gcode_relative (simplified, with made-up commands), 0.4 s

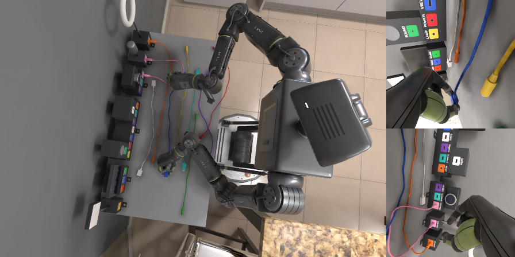R 475 -222 147, 47 -66 -59, 82 58 0, 8, tips 15 31 124, 15 63 125, 7 44 74, -10 40 66, -21 39 59. L 453 219 41, -5 80 -59, -100 -6 1, 7, tips 15 -31 124, 15 -61 126, 7 -44 67, -9 -40 59, -21 -40 54. Base. Camera 340 145 1131, 2 -14 -99, -99 -15 1

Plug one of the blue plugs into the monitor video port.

T1 G91 G1 X0.0 Y0.0 Z0.0 A0.0 B0.0 C0.0 S7.7
T2 G91 G1 X0.3 Y1.6 Z2.6 A0.1 B-0.2 C-0.5 S0.0
T2 M100 (thumb) 0.2 -1.0 -0.2
T2 M100 (ring) -0.9 -2.1 -0.9
T2 M100 (little) -0.4 -1.0 -0.6
